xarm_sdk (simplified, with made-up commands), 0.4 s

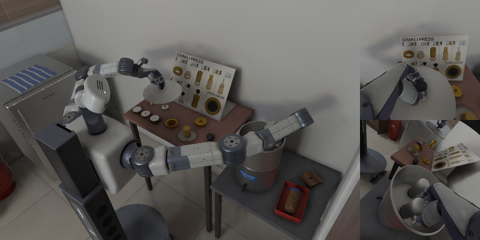R 541 -565 283, 0 0 -100, 16 99 0, 29, tips 15 16 125, 15 77 126, 7 44 74, -10 40 66, -22 39 59. L 518 48 432, 14 -53 -84, -97 -26 0, 24, tips 15 -26 124, 22 -66 125, 4 -65 126, -12 -58 121, -28 -62 110. Base. Camera -380 -789 1210, 59 48 -65, 57 -82 -8
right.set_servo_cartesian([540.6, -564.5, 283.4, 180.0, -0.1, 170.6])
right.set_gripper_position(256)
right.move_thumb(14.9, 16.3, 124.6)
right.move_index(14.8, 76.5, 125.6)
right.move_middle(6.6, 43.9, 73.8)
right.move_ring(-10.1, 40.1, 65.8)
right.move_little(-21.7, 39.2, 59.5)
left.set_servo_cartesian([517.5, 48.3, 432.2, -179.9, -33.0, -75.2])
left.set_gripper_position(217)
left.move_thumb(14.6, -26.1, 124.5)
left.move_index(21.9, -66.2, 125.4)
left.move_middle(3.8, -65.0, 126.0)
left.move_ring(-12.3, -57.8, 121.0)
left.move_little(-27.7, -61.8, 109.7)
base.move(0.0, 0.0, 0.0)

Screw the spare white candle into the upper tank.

right.set_servo_cartesian([539.9, -565.4, 283.3, 180.1, -0.2, 146.5])
right.set_gripper_position(104)
right.move_thumb(16.5, 32.9, 121.6)
right.move_index(16.6, 59.1, 122.5)
right.move_middle(6.6, 43.9, 70.8)
right.move_ring(-10.1, 40.1, 62.8)
right.move_little(-20.6, 39.3, 57.5)
left.set_servo_cartesian([517.3, 48.3, 433.0, -179.9, -33.0, -75.2])
left.set_gripper_position(84)
left.move_thumb(19.6, -52.1, 116.5)
left.move_index(20.2, -49.4, 120.4)
left.move_middle(4.4, -57.3, 122.9)
left.move_ring(-12.3, -58.8, 121.0)
base.move(0.0, 0.1, 0.0)
